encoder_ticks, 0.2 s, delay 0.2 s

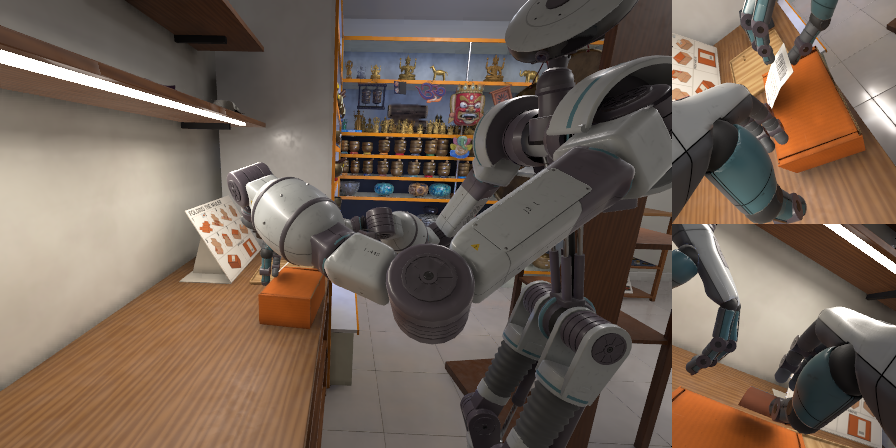R joints 22 36 -36 128 -27 -62 68, 643 -142 1025, 68 4 -74, 73 -14 66, 20, tips 21 38 153, 29 78 154, 6 78 155. L joints 64 22 -48 84 70 -89 -41, 710 17 1004, 0 17 -99, -5 98 17, 69, tips 21 -13 153, 30 -103 155, 6 -103 154. Torso joints 555. Base. Camera 528 796 1316, 1 -98 -22, -100 -2 3
2298,2456,1637,3499,1745,1339,2816,20,21,38,153,29,78,154,6,78,155,2775,2294,1506,3007,2846,1037,1578,69,21,-13,153,30,-103,155,6,-103,154,555,0,0,2048

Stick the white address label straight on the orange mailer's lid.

2293,2454,1636,3499,1742,1340,2818,21,21,37,153,29,78,154,6,78,155,2775,2294,1506,3007,2846,1037,1578,69,21,-13,154,30,-103,155,6,-103,154,555,0,0,2048
